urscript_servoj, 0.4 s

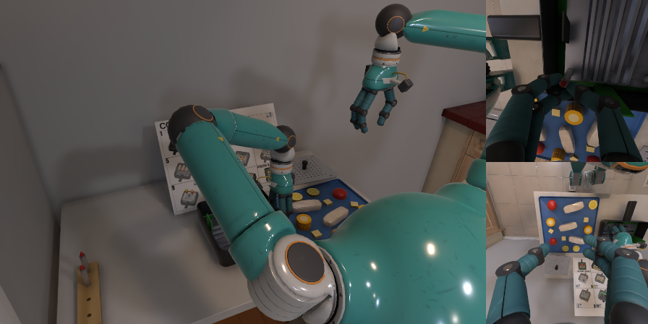R joints 9 147 48 103 -30 95 140, 321 -188 358, 0 0 -100, 0 100 0, 50, tips 0 -34 146, 12 33 147, -12 33 147. L joints 131 40 -104 103 -58 72 72, 390 23 77, -17 9 -98, 98 -7 -18, 0, tips 0 7 143, 12 -15 147, -12 4 141. Torso joints 437. Base. Camera -214 461 712, 75 -40 -52, -47 -88 0
servoj([0.1514, 2.5572, 0.8366, 1.8042, -0.5300, 1.6630, 2.4365]) # right
rq_move(154) # right
set_thumb([0.000, -0.034, 0.146]) # right
set_index([0.012, 0.033, 0.147]) # right
set_middle([-0.012, 0.033, 0.147]) # right
servoj([2.2872, 0.6921, -1.8226, 1.7923, -1.0128, 1.2534, 1.2642]) # left
rq_move(255) # left
set_thumb([0.000, 0.007, 0.143]) # left
set_index([0.012, -0.015, 0.147]) # left
set_middle([-0.012, 0.004, 0.141]) # left
set_torso([0.437])
set_base([0.000, 0.000, 0.0000])

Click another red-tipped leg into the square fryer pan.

servoj([0.1503, 2.5568, 0.8363, 1.8051, -0.5302, 1.6620, 2.4364]) # right
servoj([2.2907, 0.6948, -1.8194, 1.7931, -1.0095, 1.2563, 1.2636]) # left
set_thumb([0.000, -0.017, 0.128]) # left
set_index([0.012, 0.013, 0.134]) # left
set_middle([-0.012, 0.015, 0.134]) # left
set_base([0.000, 0.000, 0.0001])
